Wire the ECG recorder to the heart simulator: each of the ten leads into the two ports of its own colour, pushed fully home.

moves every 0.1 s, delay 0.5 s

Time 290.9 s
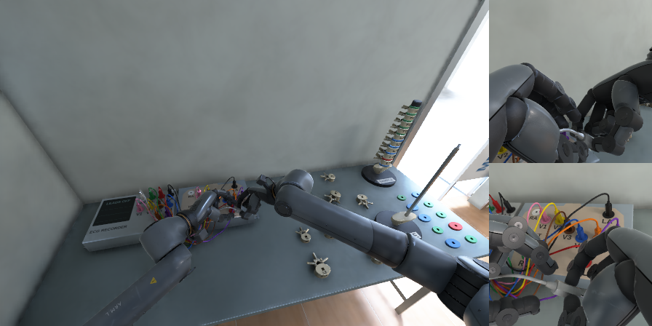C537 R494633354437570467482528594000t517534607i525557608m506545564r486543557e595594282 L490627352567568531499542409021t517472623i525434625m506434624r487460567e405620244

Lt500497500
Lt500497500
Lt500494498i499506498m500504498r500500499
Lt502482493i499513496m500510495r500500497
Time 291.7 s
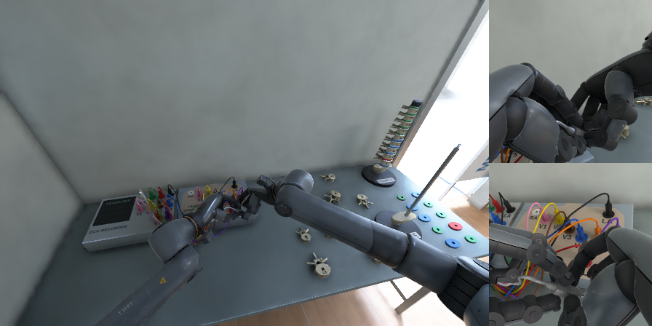C537 R494633354437570467482528594000t517534607i525557608m506545564r486543557e595594282 L491628352567568531499542409007t517464623i525440625m506443624r487460567e407621244

R500500500t500498500i500502500 Lm500515492r500500497
R501500501t500498500i500502500 Lt504471486i498519492r500500497
R503499501t500495500i500506500m500499502r500499502
R507497503m500500506r500498506 Lm500515492r500499498
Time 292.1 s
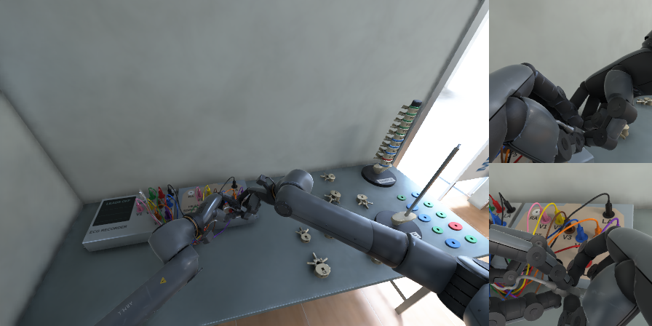C537 R494632354437570467482528594002t517533607i525558609m506545564r486543557e595594283 L491628352567568531499542409002t517462622i525442625m506445623r487459563e406621244

R511496504t500498500m500499507r500497507
R512496505t501500500m500500507r500499506
R511496505m500500505r500500504 Lm500516492r500499499
R506497503r500500503
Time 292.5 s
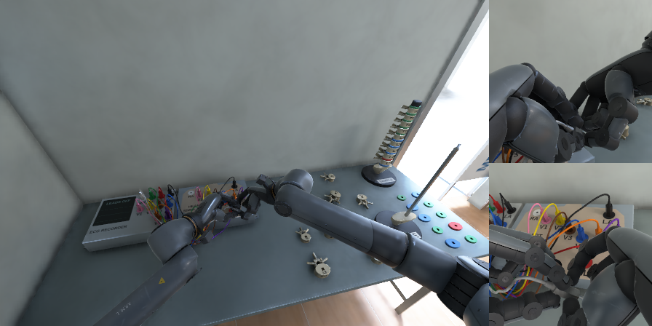C537 R495632354437570467482528594007t517530607i525561609m506544564r486543557e595594282 L491628352567568531499542409001t517462622i524442625m506445624r487459559e406621244

Rm500500502
hold
Lt504470485i498520492r500499499
Rt500496500i501504500 L498499501
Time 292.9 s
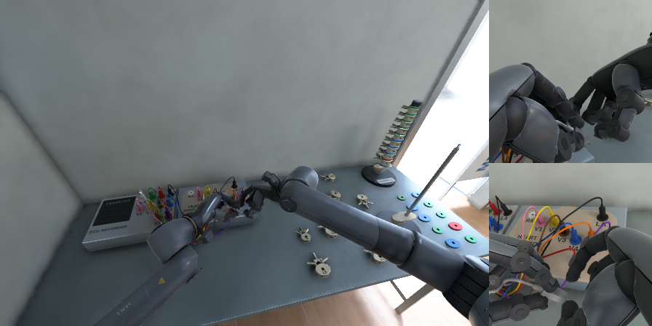C537 R499630356437570467482528594010t517528607i526565609m506544573r487541565e597593282 L491627352567568531499542409001t517462622i524442625m506446624r487458558e406621244

R500499500t500490501i501509500 L490494505500499501500
R500498499499501500500t499485504i501514503 L480489512499499504500
R500497499t500489503 L472487521497498509500
R500497499499502499500 L468486529495497513500
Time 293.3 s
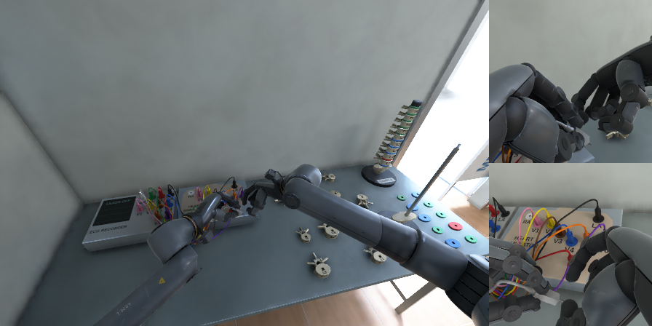C537 R500630356437570467482528594010t517528607i526565609m506544575r487540567e597592282 L491628352567568531499542409001t517462622i524442625m506446624r486457557e406621244

R500498499498502499500 L469488530494496515500
R500498499498502499500 L473491528493495516500
R500498499498502499500 L476494526493495517500e491471534
R500498499498502499500 L477495526493495518500
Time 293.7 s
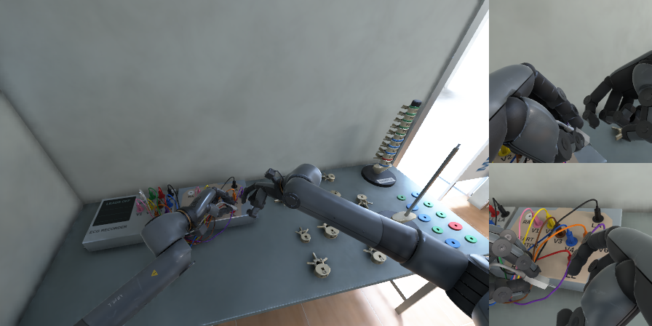C537 R500629356437570467483529594030t517514610i527578611m506544575r487540567e597592282 L483624357562572530498540408001t517462622i524443625m506446624r486457556e400615250

R499498499498502499500 L477497526494495518500
R499497499 L477498527494495517500
R500497498499502499500 L475501529493496517500
R500497499498502499500 L473505532493496516500
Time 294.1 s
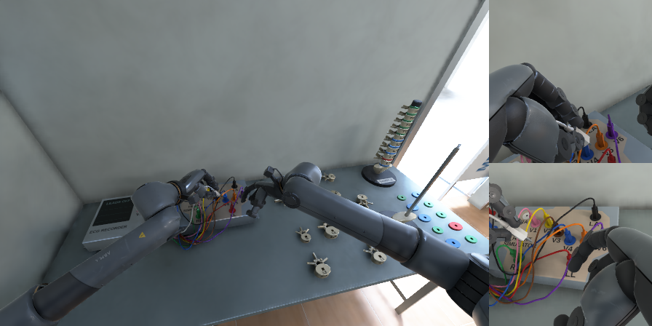C537 R500628356437570467486532594032t517513610i527580612m506544575r487540567e597592282 L470621369541587526496530405001t517462622i524443625m506446624r486457556e393603264

R500498499 L471512534495496513500
R500497499499501500500 L470519534497497510500
L474530529
L479537522500500502500
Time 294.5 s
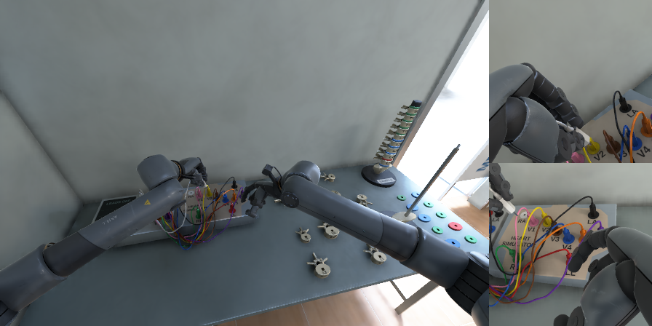C537 R499627355437570467490534593032t517513610i527580612m506544575r487540567e597591283 L457621383513598517496518402001t517462622i524443625m506446624r486457556e395593277

L488535512
L495526505
L500514500
hold
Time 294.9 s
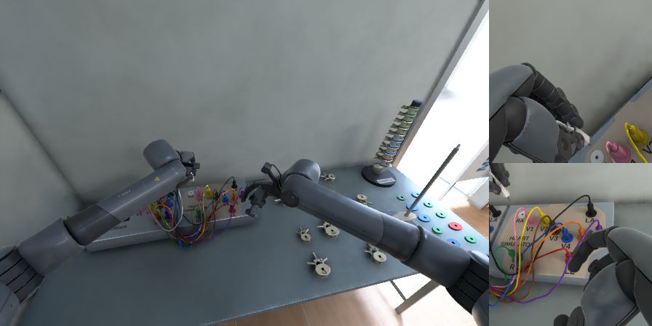C537 R499627355437570467491536593032t517513610i527580612m506544575r487540567e597591283 L445631396501599512498512401001t517462622i524443625m506446624r486457556e400591286

hold
hold
hold
L500501500
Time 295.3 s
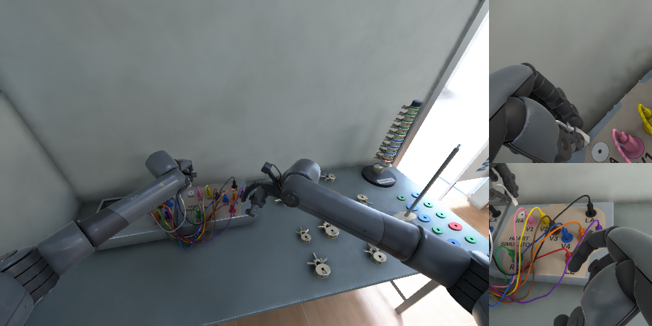C537 R499627354437570467491536593032t517513610i527580612m506544575r487540567e598591283 L442640398500599513497513401001t517462622i524443625m506446624r486457556e403594286

L500505499501500500500
L499510499502500501500
L499511499502500501500e499503498
L500509500
L500506501
L500506500
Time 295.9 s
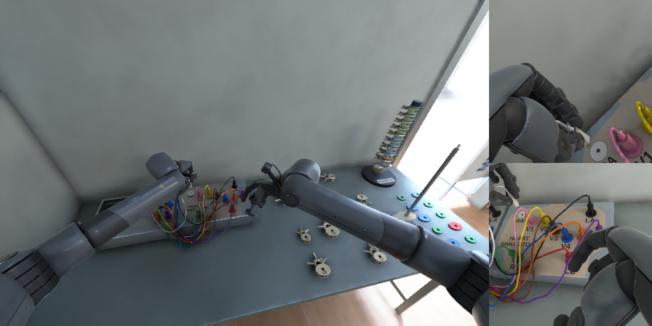C537 R499627355437570467491536593032t517513610i527580612m506544575r487540567e597591283 L442640398500599513497513401001t517462622i524443625m506446624r486457556e403594285

R500500500 L500506499
L500506500
L500506500
L500507500
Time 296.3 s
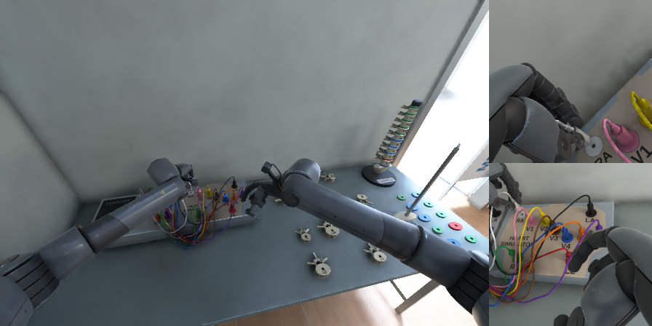C537 R499626355437570467491536593032t517513610i527580612m506544575r487540567e598591283 L442644398499599515497515401001t517462622i524443625m506446624r486457556e403595285

L500509500
L499511500
L499513500
L499514500
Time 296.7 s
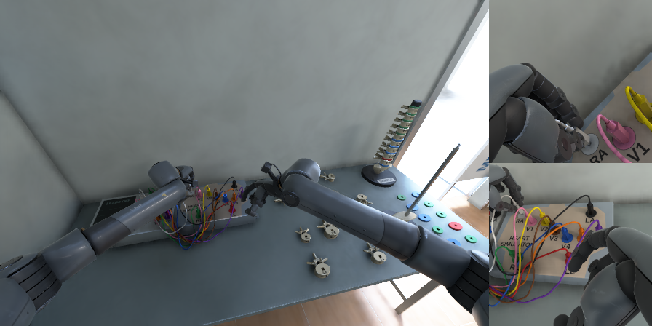C537 R499626355437570467491536593032t517513610i527580612m506544575r487540567e597591283 L442647398499599516497515401001t517462622i524443625m506446624r486457556e404596285

L499516500
L499519500
hold
L499519500
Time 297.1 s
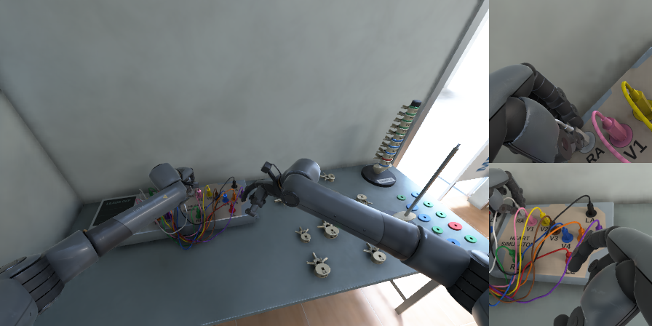C537 R499626355437570467491536593032t517513610i527580612m506544575r487540567e597591284 L442649399499599516497516401001t517462622i524443625m506446624r486457556e405597285

hold
hold
L498509500t502484494i499510496m500508496
L498501500t500501500i500501500m500501500
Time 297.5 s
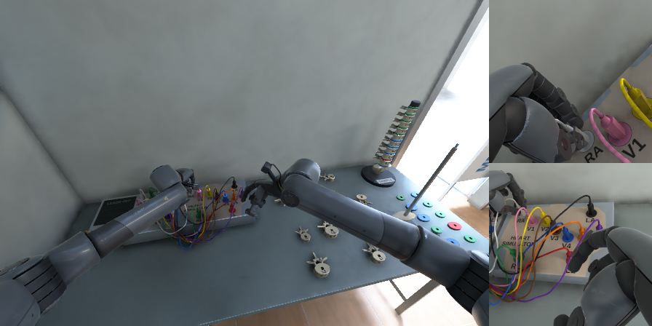C537 R499626355437570467491535593032t517513610i527580612m506544575r487540567e597591285 L442649400499598517497517402001t517462622i524443625m506446624r486457556e405598286

L499499500i500499500m500499500
L499499500t500501500i500499500
L500498500t500501500i500498500m500498500
L500496500t500502500i500498500m500497500
L500487500t499509500i501492499m500488500r500502504
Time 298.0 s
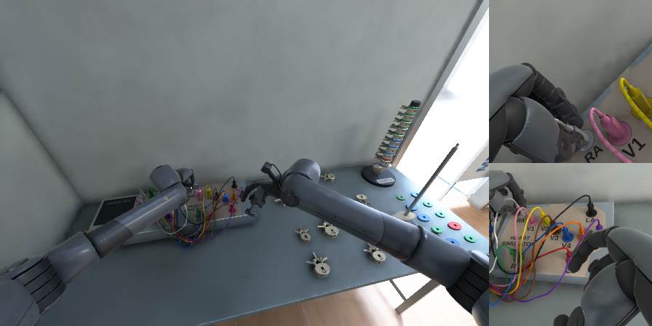C537 R499626355437570467491536593032t517513610i527580612m506544575r487540567e597591283 L442649398499599516497516401003t517463622i524442625m506446624r486457556e404597285

L499475498t499504501i500497499m500493500r500501505
L496463493499500500500t500507501i501494499m500491500r500501505e485483499
L492457488497500500500t500510501i501492500m500491500r500501505
L487456482494500500500t500515500i501487500m500487500r500501505
